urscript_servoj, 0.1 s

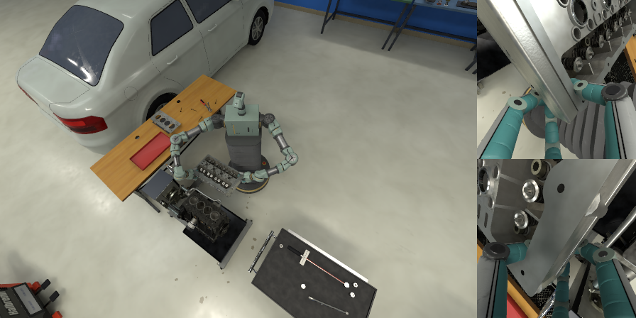R joints 94 62 -110 80 155 -115 88, 415 -416 954, -43 27 -86, 71 -50 -50, 31, tips 0 -22 142, 14 15 148, -16 23 147. L joints 76 33 -92 100 130 -59 127, 438 -23 946, -24 -69 -69, -41 -57 71, 26, tips 0 23 144, -3 -18 144, -13 -18 142. Torso joints 411. Base. Camera 1137 139 2515, -49 -11 -87, -6 99 -9
servoj([1.6465, 1.0741, -1.9261, 1.3946, 2.7112, -2.0122, 1.5314]) # right
rq_move(200) # right
set_thumb([0.000, -0.022, 0.142]) # right
set_index([0.014, 0.015, 0.148]) # right
set_middle([-0.016, 0.023, 0.147]) # right
servoj([1.3248, 0.5715, -1.6029, 1.7467, 2.2655, -1.0279, 2.2161]) # left
rq_move(209) # left
set_thumb([0.000, 0.023, 0.144]) # left
set_index([-0.003, -0.018, 0.144]) # left
set_middle([-0.013, -0.018, 0.142]) # left
set_torso([0.411])
set_base([0.000, 0.000, 0.0000])

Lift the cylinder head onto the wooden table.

servoj([1.6839, 1.0527, -1.9413, 1.3523, 2.7793, -2.0881, 1.5553]) # right
rq_move(227) # right
set_thumb([0.000, -0.006, 0.134]) # right
set_index([-0.024, -0.014, 0.110]) # right
set_middle([0.016, -0.009, 0.116]) # right
servoj([1.3500, 0.5855, -1.5825, 1.7489, 2.3090, -1.0438, 2.2194]) # left
rq_move(235) # left
set_thumb([0.000, -0.001, 0.130]) # left
set_index([-0.028, 0.017, 0.109]) # left
set_middle([0.013, 0.007, 0.120]) # left
set_torso([0.412])
set_base([-0.041, 0.018, -0.0001])
